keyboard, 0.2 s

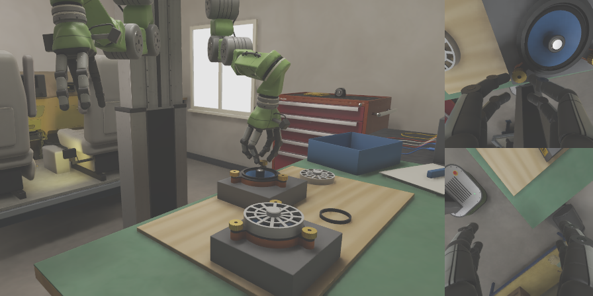R -273 67 658, 13 99 -9, 17 -11 -98, 126, tips 18 -74 147, 18 74 147, -18 74 147, -18 -74 147. L 111 246 930, -8 98 15, -86 1 -52, 28, tips 18 22 147, 18 -22 147, -18 -22 146, -18 23 147. Base. Camera 351, 0 23 97, 100 -1 0

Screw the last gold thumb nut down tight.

L> f1 x1 thumb 0 -2 0 index 0 2 0 middle 0 2 0 ring 0 -1 0
